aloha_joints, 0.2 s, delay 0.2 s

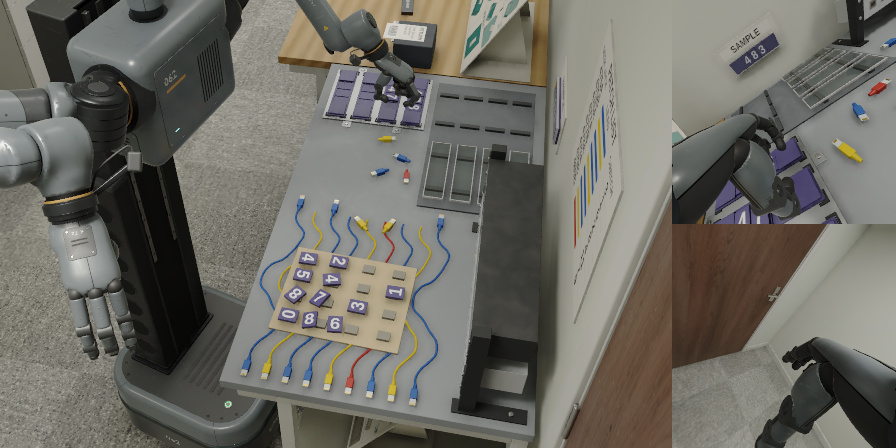R joints 83 144 -68 113 -84 76 -142, 358 -518 482, 0 0 -100, 71 -71 0, 96, tips 17 -13 122, 29 106 123, 6 107 125, -18 107 121. L joints -62 82 5 106 7 -4 84, 314 549 53, 1 -9 -100, -96 -27 1, 23, tips 17 -19 108, 26 -73 109, 6 -44 73, -13 -40 65. Torso joints 731. Base. Camera 902 -933 1296, -31 61 -73, 89 45 -1
[-1.088, 1.434, 0.085, 1.847, 0.125, -0.072, 1.465, 0.24, 0.017, -0.019, 0.108, 0.026, -0.073, 0.109, 0.006, -0.044, 0.073, -0.013, -0.040, 0.065, 1.442, 2.512, -1.185, 1.979, -1.475, 1.333, -2.486, 1.00, 0.017, -0.013, 0.122, 0.029, 0.106, 0.123, 0.006, 0.107, 0.125, -0.018, 0.107, 0.121, 0.731, 0.000, 0.000, 0.000]

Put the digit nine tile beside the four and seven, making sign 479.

[-0.848, 1.528, -0.122, 2.019, 0.079, -0.210, 1.418, 0.24, 0.017, -0.019, 0.108, 0.026, -0.073, 0.109, 0.006, -0.043, 0.075, -0.013, -0.040, 0.066, 1.442, 2.511, -1.185, 1.978, -1.475, 1.332, -2.486, 1.00, 0.017, -0.013, 0.122, 0.029, 0.106, 0.124, 0.006, 0.107, 0.125, -0.018, 0.107, 0.121, 0.731, 0.000, 0.000, 0.000]
